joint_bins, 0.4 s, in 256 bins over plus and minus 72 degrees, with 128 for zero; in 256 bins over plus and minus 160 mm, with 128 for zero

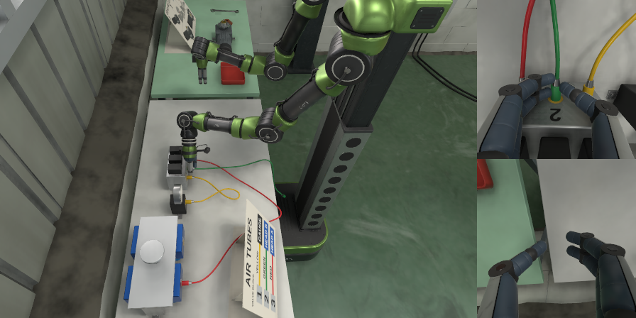R joints 12 8 96 -39 -93 -108, 503 -380 1023, 0 0 -100, 0 100 0, 28, tips 0 -23 146, 12 22 146, -12 22 147. L joints -22 22 59 -38 -96 -70, 555 103 920, -1 0 -100, 5 100 0, 7, tips 0 12 144, 12 -10 146, -12 -13 146. Torso joints 822. Base. Camera 447 934 2057, -7 -61 -79, -100 6 4

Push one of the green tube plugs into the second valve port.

128 127 129 128 128 128 55 128 128 128 128 128 128 128 128 128 127 125 133 128 126 127 0 128 128 128 128 128 128 128 128 128 128 129 128 128
